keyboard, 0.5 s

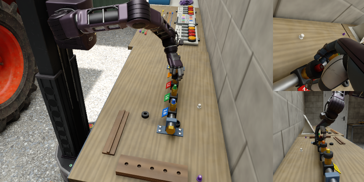R 197 545 857, 0 100 0, 35 0 -94, 43, tips 12 11 105, 20 67 106, 5 67 105, -8 35 53, -19 34 48. Base. Camera 1495, 0 60 80, 100 0 0

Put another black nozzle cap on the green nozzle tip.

> a18 r39 s21 q13 ring 0 0 2 little 1 -1 1
